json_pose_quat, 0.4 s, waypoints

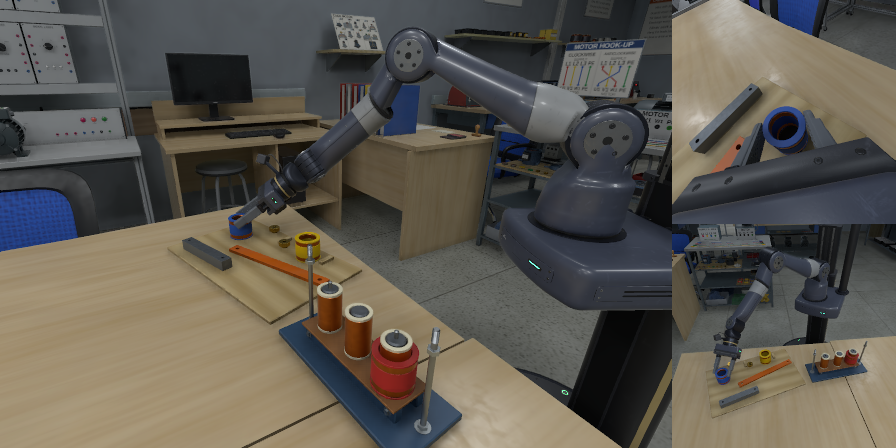R 764 -213 817, 81 12 -57, 15 -99 0, 56. Base. Camera 540 636 1160, -2 -92 -39, -100 2 1
{"arm": {"position": [0.764, -0.213, 0.817], "rotation": [0.034, -0.884, -0.068, -0.461], "gripper": 0.056}, "base": [0.000, 0.000, 0.000]}

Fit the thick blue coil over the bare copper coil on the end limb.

{"arm": {"position": [0.763, -0.212, 0.832], "rotation": [0.034, -0.885, -0.068, -0.460], "gripper": 0.047}}
